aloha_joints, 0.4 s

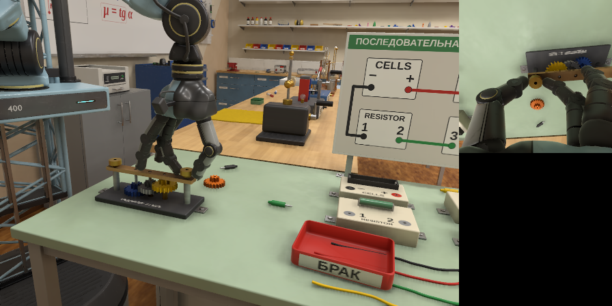R joints 31 50 54 98 -47 58 -153, 744 63 914, -1 0 -100, -97 -23 1, 26, tips 0 -26 176, 30 95 176, 0 24 178, -30 94 176. Torso joints 475. Camera 1235 -384 1148, -62 73 -29, 76 65 3
[0.543, 0.875, 0.944, 1.716, -0.824, 1.010, -2.668, 0.17, 0.000, -0.026, 0.176, 0.030, 0.095, 0.176, 0.000, 0.024, 0.178, -0.030, 0.094, 0.176, 0.475]

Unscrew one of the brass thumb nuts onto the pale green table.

[0.456, 0.799, 0.795, 1.715, -0.688, 0.940, -2.023, 0.21, 0.000, -0.029, 0.176, 0.030, 0.106, 0.170, 0.000, 0.027, 0.178, -0.030, 0.105, 0.170, 0.473]
